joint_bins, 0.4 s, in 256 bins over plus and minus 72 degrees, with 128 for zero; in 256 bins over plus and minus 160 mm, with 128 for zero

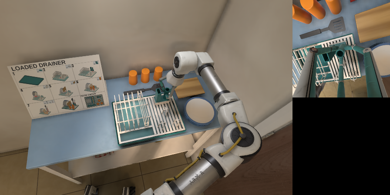R joints 117 56 -119 75 -72 74 -47, 646 -360 106, 15 11 -98, -48 -86 -16, 21, tips 0 -17 199, 15 8 199, -15 8 199. Torso joints 306. Base. Camera 100 -231 899, 54 -2 -84, 4 -100 5

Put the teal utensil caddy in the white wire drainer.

124 127 128 124 131 128 124 9 128 128 128 128 128 128 128 128 128 128 128 128 128
